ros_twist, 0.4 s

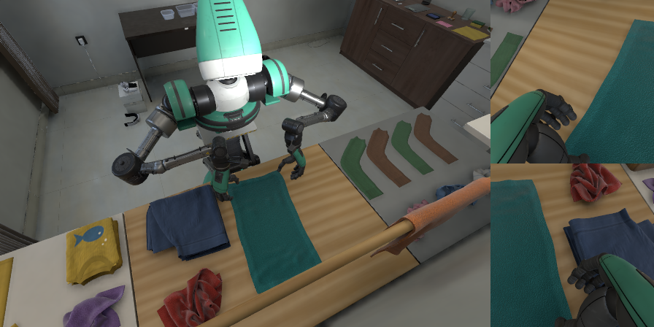R 376 -113 935, -9 45 -89, 57 -71 -41, 50, tips 15 14 124, 21 79 126, 4 79 125, -13 80 122, -27 82 109. L 387 126 933, -8 -45 -89, -59 -70 40, 51, tips 15 -14 125, 21 -80 125, 4 -80 126, -13 -80 122, -27 -82 109. Base. Camera 831 -265 1738, -55 25 -80, 40 92 1

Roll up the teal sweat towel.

right_twist: {linear: {x: 0.059, y: -0.001, z: -0.002}, angular: {x: -0.17, y: -0.18, z: 0.61}}
right_gripper: {position: 0.051}
right_thumb: {thumb_x: 0.000, thumb_y: 0.000, thumb_z: 0.000}
right_index: {index_x: 0.000, index_y: 0.000, index_z: 0.000}
right_middle: {middle_x: 0.000, middle_y: 0.000, middle_z: 0.000}
right_ring: {ring_x: 0.000, ring_y: 0.000, ring_z: 0.000}
right_little: {little_x: 0.000, little_y: 0.000, little_z: 0.000}
left_twist: {linear: {x: 0.059, y: -0.024, z: 0.001}, angular: {x: 0.16, y: -0.19, z: -0.66}}
left_gripper: {position: 0.051}
left_thumb: {thumb_x: 0.000, thumb_y: 0.000, thumb_z: 0.000}
left_index: {index_x: 0.000, index_y: 0.000, index_z: 0.000}
left_middle: {middle_x: 0.000, middle_y: 0.000, middle_z: 0.000}
left_ring: {ring_x: 0.000, ring_y: 0.000, ring_z: 0.000}
left_little: {little_x: 0.000, little_y: 0.000, little_z: 0.000}
cmd_vel: {linear: {x: 0.000, y: 0.000}, angular: {z: 0.000}}
